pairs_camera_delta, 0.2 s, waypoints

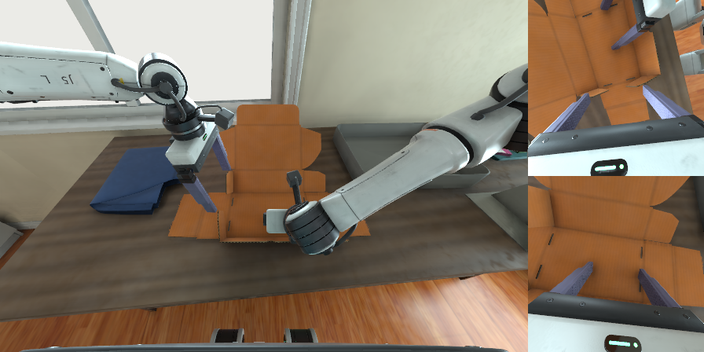R 70 119 517, 0 17 99, 100 0 0, 108. L -118 24 458, 14 66 74, -12 75 -65, 125. Base. Head 0 47. Camera 1277, 0 -68 -73

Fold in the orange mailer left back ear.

R: position x=+2 y=+10 z=+12 rotation rx=-1.5 ry=+0.5 rz=+0.5 | L: position x=+5 y=+9 z=+8 rotation rx=-2.2 ry=-4.7 rz=-5.5 | base forward=+0 left=+0 turn_left=+0.0 | head pan=-0.1 tilt=-0.2
